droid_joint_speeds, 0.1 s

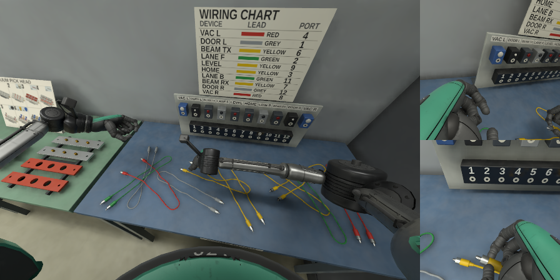R joints 54 25 -85 106 22 -73 126, 427 69 92, 5 54 -84, 87 -43 -23, 1, tips 18 34 106, 19 56 109, 6 45 63, -10 42 56, -22 41 51. L joints 25 64 -24 86 117 -61 -2, 482 290 217, -22 -73 -65, -97 24 5, 11, tips 17 -28 106, 17 -66 108, 6 -43 74, -10 -40 66, -22 -39 60. Torso joints 385. Base. Head 0 45. Camera 89 0 596, 70 0 -72, 0 -100 0

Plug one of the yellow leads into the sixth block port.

[-0.09, 0.08, 0.26, -0.07, 0.10, -0.38, 0.62, 1.00, 0.000, 0.000, 0.000, 0.000, 0.000, 0.000, 0.000, 0.000, 0.000, 0.000, 0.000, 0.000, 0.000, 0.000, 0.000, 0.01, 0.01, 0.00, 0.02, 0.00, 0.00, 0.02, 0.88, 0.000, 0.000, 0.000, 0.000, 0.000, 0.000, 0.000, 0.000, 0.000, 0.000, 0.000, 0.000, 0.000, 0.000, 0.000, -0.005, 0.000, 0.000, 0.00, 0.00, 0.00]
